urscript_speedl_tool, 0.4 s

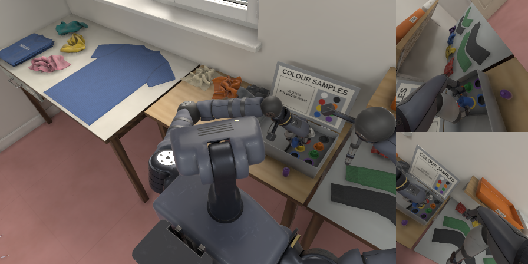R 372 654 482, 0 100 0, 64 0 77, 96, tips 15 -12 123, 21 106 124, 4 106 125, -13 107 122, -28 104 102. L 286 871 689, 8 97 23, -94 0 34, 19, tips 15 -27 125, 24 -61 126, 6 -61 126, -10 -43 56, -22 -41 51. Base. Camera 1006, -8 75 66, 99 11 0

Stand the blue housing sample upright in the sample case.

speedl(in_tool([0.000, 0.000, 0.000, 0.00, 0.00, 0.00]), a=5) # right
rq_move(0) # right
set_thumb([0.000, 0.000, 0.000]) # right
set_index([0.000, 0.000, 0.000]) # right
set_middle([0.000, 0.000, 0.000]) # right
set_ring([0.000, 0.000, 0.000]) # right
set_little([0.000, 0.000, 0.000]) # right
speedl(in_tool([0.026, -0.017, 0.097, -0.02, -0.01, -0.07]), a=5) # left
rq_move(243) # left
set_thumb([0.000, 0.000, 0.000]) # left
set_index([0.000, 0.000, 0.000]) # left
set_middle([0.000, 0.000, 0.000]) # left
set_ring([0.000, 0.000, 0.000]) # left
set_little([0.000, 0.000, 0.000]) # left
set_base([0.000, 0.000, 0.000])
